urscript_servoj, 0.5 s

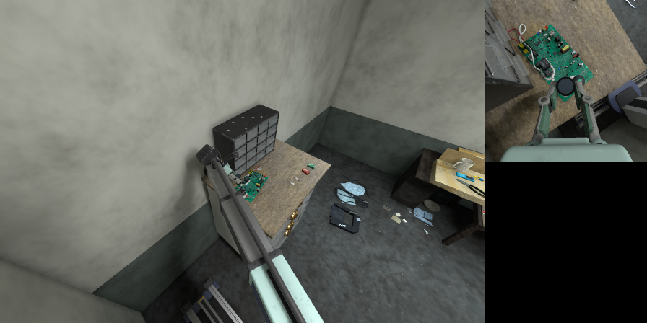R joints -68 89 195 162 -35 -99 91, 455 674 107, 46 -37 -81, -46 -88 14, 28. Torso joints 704. Camera 16 226 809, 54 50 -68, 68 -73 0
servoj([-1.1936, 1.5539, 0.195, 0.162, -0.6100, -1.7361, 1.5831])
rq_move(179)
set_torso([0.704])

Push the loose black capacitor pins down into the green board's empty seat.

servoj([-1.1964, 1.5079, 0.200, 0.168, -0.5723, -1.7598, 1.9530])
rq_move(255)
